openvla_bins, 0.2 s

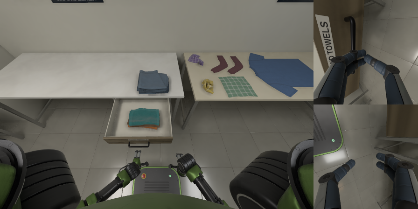R 161 410 800, 2 13 99, 2 -99 13, 49, tips 0 -34 145, 12 33 147, -12 33 147. L -141 382 867, -1 -30 95, 0 95 30, 0, tips 0 4 142, 12 -8 145, -12 -6 144. Base. Head 0 55. Camera 1610, 0 -57 -82

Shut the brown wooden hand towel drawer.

128 128 128 128 128 128 101 128 128 128 128 128 128 128 128 128 128 128 128 128 128 128 0 128 130 129 128 127 128 128 127 129 128 128 128 128 128
